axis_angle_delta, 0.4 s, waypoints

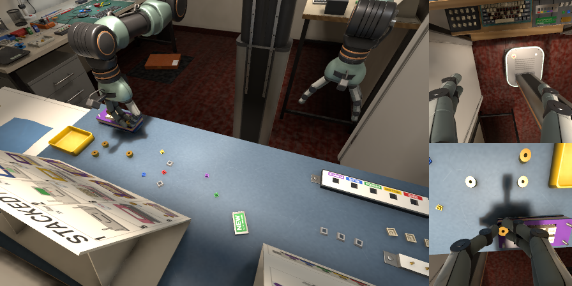R 420 -272 47, 0 0 -100, -1 -100 0, 6, tips 0 -11 145, 12 10 146, -12 15 146. L 173 263 62, -1 -1 -100, -13 -99 1, 126, tips 0 75 145, 12 -74 147, -12 -74 147. Base. Camera 757 151 471, -61 -27 -75, -37 93 -3

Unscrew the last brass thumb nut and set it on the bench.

right position: -0.3 -0.3 0.0; rotation: 0.00 0.00 1.00 53.0; gripper: 0.0; thumb: 0.0 1.2 -0.6; index: 0.0 -1.1 -0.4; middle: 0.0 -0.9 -0.3
left position: 0.0 0.0 0.0
base: 0.0 0.0 0.0
